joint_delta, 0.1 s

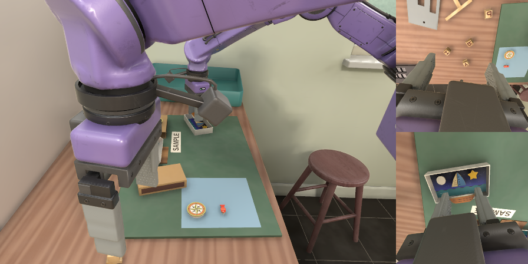R joints 123 0 -12 69 30 -65 152, 613 -312 59, -1 0 -100, -54 84 1, 45. L joints 145 16 14 76 3 -86 34, 580 280 231, 0 0 -100, 0 -100 0, 94. Torso joints 688. Base. Camera 473 488 466, 14 -85 -51, -98 -18 5

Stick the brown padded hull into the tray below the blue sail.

R500500495499501506509497 B500500500
